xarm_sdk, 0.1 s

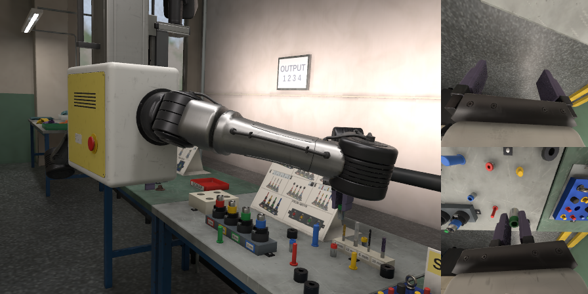R 477 -359 185, 1 0 -100, 9 -100 0, 18. L 257 368 118, 0 0 -100, 0 -100 0, 94. Base. Camera -395 -918 458, 62 78 -13, 78 -62 4
right.set_servo_cartesian([476.8, -358.6, 185.5, 179.9, -0.4, 5.3])
right.set_gripper_position(159)
left.set_servo_cartesian([256.7, 368.5, 117.9, 180.0, 0.0, 0.0])
left.set_gripper_position(850)
base.move(0.0, 0.0, 0.0)

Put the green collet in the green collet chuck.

right.set_servo_cartesian([464.2, -304.7, 184.5, 180.0, -0.2, 5.3])
right.set_gripper_position(84)
left.set_servo_cartesian([256.6, 368.6, 118.0, 180.0, 0.0, 0.0])
base.move(0.0, 0.1, 0.0)
